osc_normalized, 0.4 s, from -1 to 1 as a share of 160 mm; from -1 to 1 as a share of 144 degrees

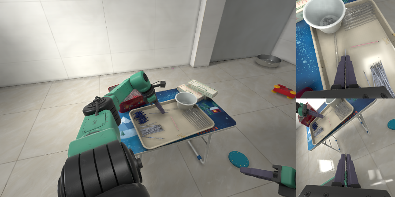R 459 165 587, -7 65 -75, 71 -50 -50, 4. L 409 596 501, 47 -18 -86, -30 -95 3, 2. Camera 89 81 1048, 33 72 -61, 91 -42 0

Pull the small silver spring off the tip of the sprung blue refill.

[-0.002, 0.001, 0.000, 0.000, 0.000, 0.000, 0.99, -0.002, 0.007, -0.072, 0.008, -0.003, -0.011, 0.99]
